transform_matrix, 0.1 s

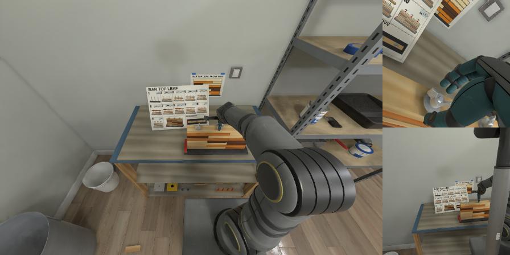R 495 2 223, 5 0 -100, 94 -34 5, 42, tips 13 12 105, 18 67 106, 4 66 106. Base. Head 0 47. Camera 19 159 712, 68 0 -73, 0 -100 0
matrix: 0.336 0.941 0.048 0.495 0.942 -0.336 -0.003 0.002 0.014 0.046 -0.999 0.223; gripper: 0.042; thumb: 0.013 0.012 0.105; index: 0.018 0.067 0.106; middle: 0.004 0.066 0.106
base: 0.000 0.000 0.000
head: 0.000 0.819

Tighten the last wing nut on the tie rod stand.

matrix: 0.336 0.941 0.044 0.495 0.942 -0.336 -0.003 0.002 0.012 0.042 -0.999 0.224; middle: 0.004 0.067 0.105
